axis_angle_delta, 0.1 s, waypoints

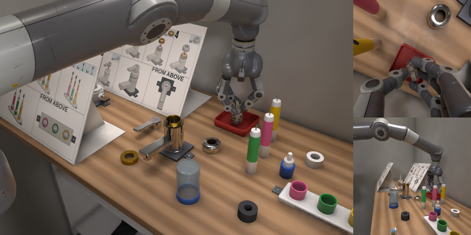R 750 -314 78, 0 0 -100, -16 99 0, 19, tips 0 -20 176, 30 7 176, 0 23 179, -30 4 177. Base. Camera -111 -482 616, 76 33 -56, 38 -93 -2

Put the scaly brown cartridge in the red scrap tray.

position: 0.0 0.0 -1.3; rotation: -0.44 -0.05 0.90 0.3; gripper: 0.5; thumb: 0.0 0.5 -0.2; index: 0.0 0.0 0.1; middle: 0.0 -0.8 -0.2; ring: 0.0 -0.1 0.0
